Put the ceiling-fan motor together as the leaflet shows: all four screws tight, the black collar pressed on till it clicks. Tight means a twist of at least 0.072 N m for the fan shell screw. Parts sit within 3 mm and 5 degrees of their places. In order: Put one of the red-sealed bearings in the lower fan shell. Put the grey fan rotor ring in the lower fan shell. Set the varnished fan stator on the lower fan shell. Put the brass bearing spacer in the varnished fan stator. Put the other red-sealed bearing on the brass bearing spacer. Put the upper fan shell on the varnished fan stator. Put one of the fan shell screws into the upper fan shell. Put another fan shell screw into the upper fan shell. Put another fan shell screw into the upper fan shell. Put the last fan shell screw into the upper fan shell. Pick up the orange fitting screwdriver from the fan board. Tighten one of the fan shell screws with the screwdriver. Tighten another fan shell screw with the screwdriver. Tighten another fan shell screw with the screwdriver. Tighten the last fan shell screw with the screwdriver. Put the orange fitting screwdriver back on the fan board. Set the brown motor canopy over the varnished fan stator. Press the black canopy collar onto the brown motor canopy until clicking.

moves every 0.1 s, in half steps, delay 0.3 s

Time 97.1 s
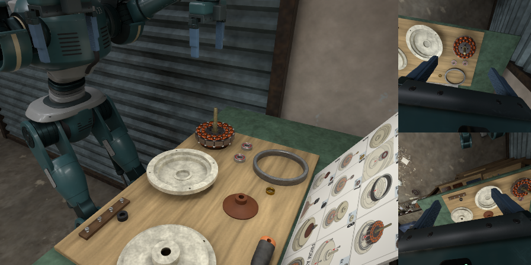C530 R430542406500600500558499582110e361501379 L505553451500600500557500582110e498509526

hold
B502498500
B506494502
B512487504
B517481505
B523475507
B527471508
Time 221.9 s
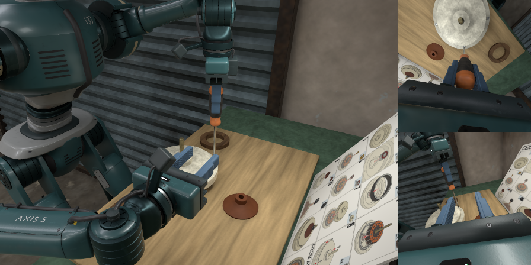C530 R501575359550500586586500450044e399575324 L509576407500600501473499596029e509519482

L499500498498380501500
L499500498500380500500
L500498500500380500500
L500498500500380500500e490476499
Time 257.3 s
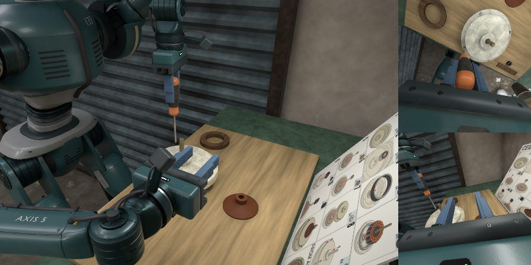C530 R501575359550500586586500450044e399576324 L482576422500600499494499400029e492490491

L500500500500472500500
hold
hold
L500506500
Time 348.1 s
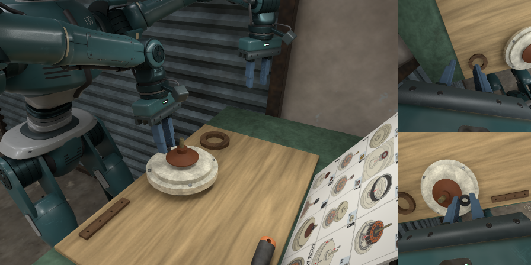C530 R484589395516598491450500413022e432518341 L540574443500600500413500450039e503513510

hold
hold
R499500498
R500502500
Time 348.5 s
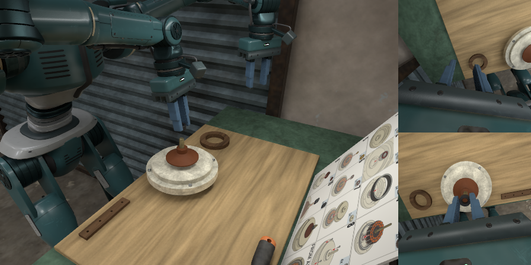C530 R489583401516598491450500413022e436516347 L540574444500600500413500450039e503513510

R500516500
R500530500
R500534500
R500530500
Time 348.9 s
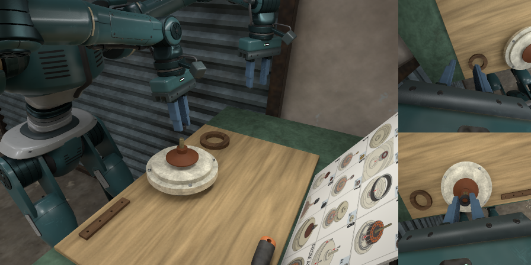C530 R489585401516598491450500413022e436516347 L539574443500600500413500450039e503513510

R500522500
R500518500
R500510500
hold
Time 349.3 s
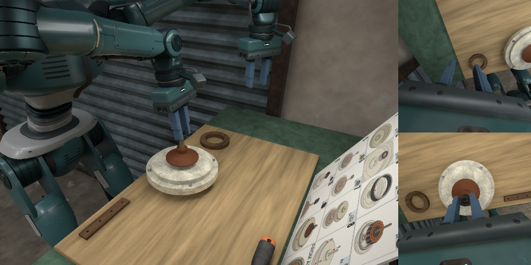C530 R489591401516598491450500413022e437520347 L539574443500600500413500450039e503513510

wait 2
R502514499
R502526499
R500526500
R499518498
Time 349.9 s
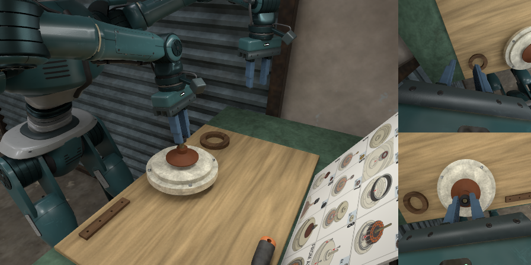C530 R489592401516598491450500413022e437521347 L539574444500600500413500450039e503513510

R500516500
R500516500
R499522498
R499526498
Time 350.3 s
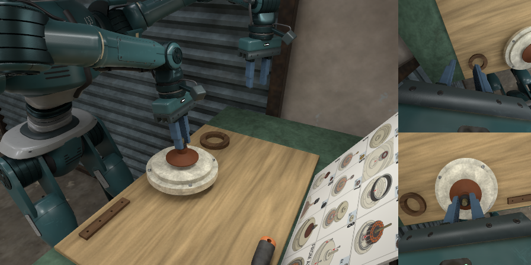C530 R489596401516598491450500413023e438522347 L539574444500600500413500450039e503512510

R499526498
hold
hold
hold
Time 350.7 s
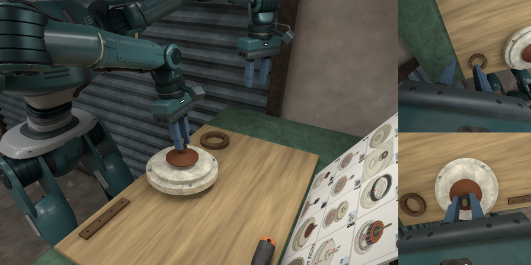C530 R489597401517598491450500414023e438523347 L539574444500600500413500450039e503513510

R501516497
R501508497
R501502497
R499496498
R500494500
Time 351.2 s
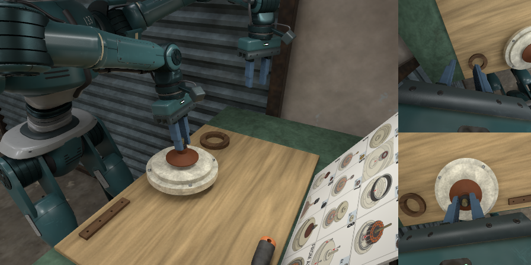C530 R489597401517598491450500413023e438523347 L539574444500600500413500450039e503513510

hold
hold
R500494500499500498512
hold
hold
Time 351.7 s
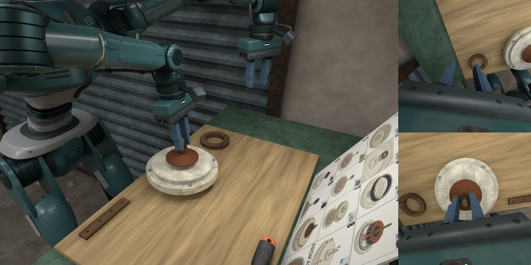C530 R490597401516598491450500413023e438523347 L540574443500600500413500450039e503513510

hold
R499498498
R498476497
R497452490
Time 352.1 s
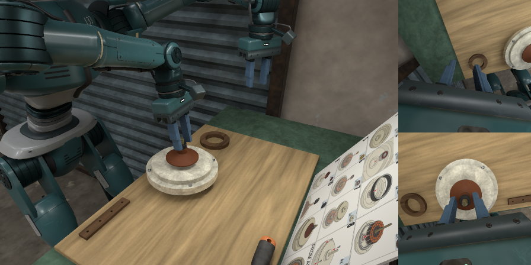C530 R490596401517598491450500413035e438522347 L540574443500600500413500450039e503512510

R488448461502500503500
R480456428503500505500e450478451
R472470403502500508500
R469478397502500508500
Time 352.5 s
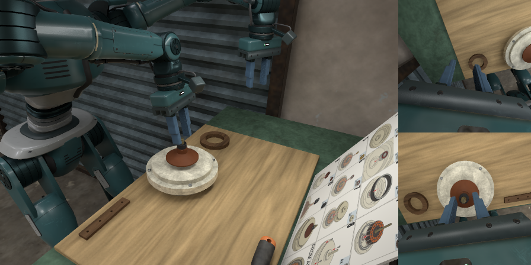C530 R489588397516598491450500413035e435519344 L540574444500600500413500450039e503513510

R469484397504500507500
R470484395503502505500
R470484395501502506500
R470484395502500508500
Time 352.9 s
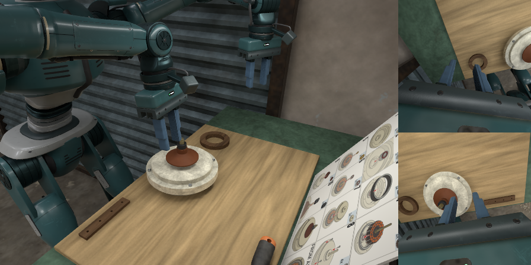C530 R483583377512599494450500413035e421518331 L539574443500600500413500450039e503513510

R470484395504500507500
R470484395504500507500e439504471
R470484395501500506500
R471482396501500506500
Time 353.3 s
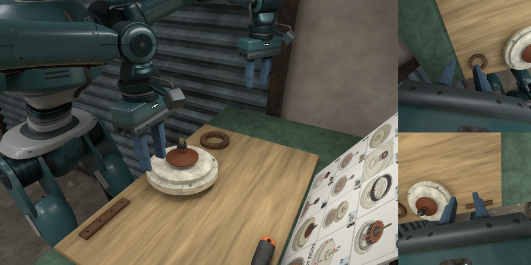C530 R475579352507600497450501414035e406520322 L540574443500600500413500450039e503513510

R469484397502500508500
R470484399502500508500
R474486413
R481490432502500503500
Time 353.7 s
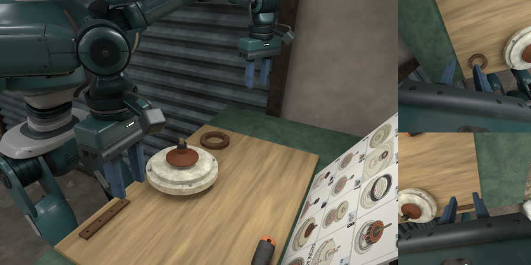C530 R469576330502600499450500413035e395522318 L539574443500600500413500450039e503512510

R489494462
hold
R500500500
hold
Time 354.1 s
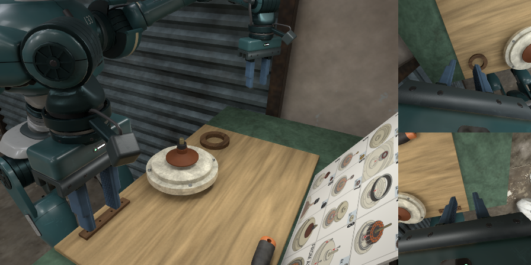C530 R466574319500600501450501413035e391523316 L539574443500600500413500450039e503512510

hold
hold
hold
hold
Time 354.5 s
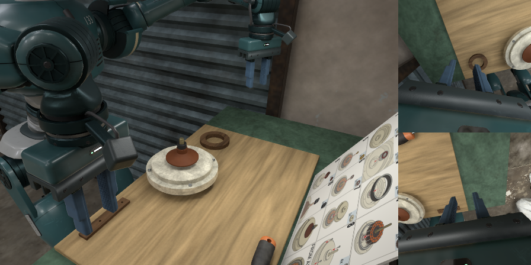C530 R465574319500600500450500413035e391523316 L539574443500600500413500450039e503512510

hold
hold
hold
hold
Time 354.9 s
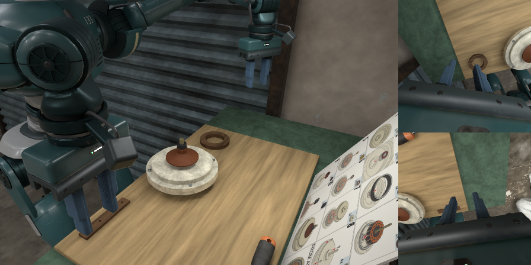C530 R466574319500600500450500413035e391523316 L539574443500600500413500450039e503512510

hold
hold
hold
hold
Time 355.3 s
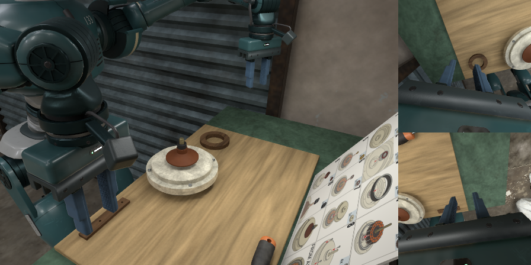C530 R466574319500600500450500413035e391523316 L539574443500600500413500450039e503512510

done
